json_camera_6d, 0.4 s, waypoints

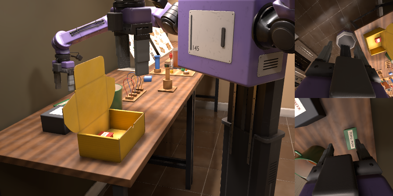R -383 -49 1358, -2 97 25, -85 -14 50, 70. L -32 -70 641, 3 94 33, -52 -27 81, 70. Base. Camera 508, -3 -94 -33
{"right": {"position": [-0.383, -0.049, 1.358], "rotation": [-0.520, 0.200, -0.830, -0.854, -0.144, 0.500], "gripper": 0.070}, "left": {"position": [-0.032, -0.070, 0.641], "rotation": [-0.853, 0.194, -0.485, -0.522, -0.268, 0.810], "gripper": 0.070}, "base": [0.000, 0.000, 0.000]}

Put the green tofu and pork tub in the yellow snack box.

{"right": {"position": [-0.395, -0.050, 1.396], "rotation": [-0.521, 0.203, -0.829, -0.853, -0.152, 0.499], "gripper": 0.070}, "left": {"position": [-0.032, -0.070, 0.641], "rotation": [-0.853, 0.194, -0.485, -0.521, -0.268, 0.810], "gripper": 0.070}, "base": [0.000, 0.000, 0.001]}
